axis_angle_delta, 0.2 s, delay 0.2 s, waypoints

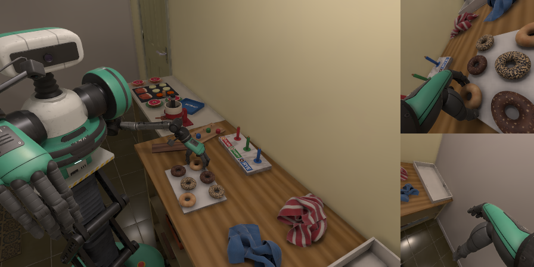R 447 -262 537, 0 0 -100, 100 0 0, 96, tips 15 -12 123, 21 106 124, 4 106 125, -13 107 122, -28 104 102. L 271 435 33, 0 2 -100, -98 -20 -1, 66, tips 15 -5 125, 24 -87 126, 7 -86 125, -10 -40 64, -21 -39 58. Base. Camera 785 -367 841, -44 71 -55, 85 53 0

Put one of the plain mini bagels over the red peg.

right position: 0.0 0.0 0.0; rotation: 0.02 0.97 0.25 0.2
left position: 0.3 1.2 3.5; rotation: -0.28 0.22 -0.93 0.6; gripper: 5.0; thumb: 0.0 -0.5 0.0; index: 0.0 0.2 0.0; middle: 0.0 0.5 0.0; ring: 0.0 0.0 -0.3; little: 0.1 0.0 -0.3
base: 0.0 0.0 0.0
